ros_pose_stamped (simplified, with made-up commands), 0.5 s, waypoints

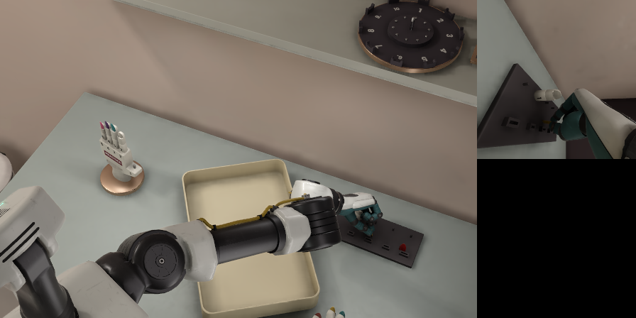R -56 -781 862, -64 -9 -77, -2 -99 13, 0, tips 15 39 125, 17 51 125, 6 43 73, -9 40 65, -21 39 59. Base. Camera -495 101 2290, 45 -44 -78, -71 -71 -1
pose: {position: {x: -0.0558, y: -0.7815, z: 0.8624}, orientation: {x: 0.939, y: -0.029, z: -0.337, w: 0.057}}
gripper: {position: 0.0000}
thumb: {thumb_x: 0.0149, thumb_y: 0.0387, thumb_z: 0.1248}
index: {index_x: 0.0170, index_y: 0.0509, index_z: 0.1255}
middle: {middle_x: 0.0063, middle_y: 0.0434, middle_z: 0.0730}
ring: {ring_x: -0.0095, ring_y: 0.0400, ring_z: 0.0650}
little: {little_x: -0.0212, little_y: 0.0389, little_z: 0.0587}
base: {forward: 0.0000, left: 0.0000, turn_left: 0.000}

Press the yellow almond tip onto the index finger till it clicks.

pose: {position: {x: -0.0279, y: -0.7747, z: 0.8840}, orientation: {x: 0.921, y: 0.037, z: -0.386, w: 0.045}}
thumb: {thumb_x: 0.0159, thumb_y: 0.0477, thumb_z: 0.1217}
index: {index_x: 0.0184, index_y: 0.0437, index_z: 0.1229}
middle: {middle_x: 0.0063, middle_y: 0.0434, middle_z: 0.0668}
ring: {ring_x: -0.0094, ring_y: 0.0399, ring_z: 0.0589}
little: {little_x: -0.0207, little_y: 0.0393, little_z: 0.0540}
base: {forward: -0.0002, left: 0.0001, turn_left: 0.000}
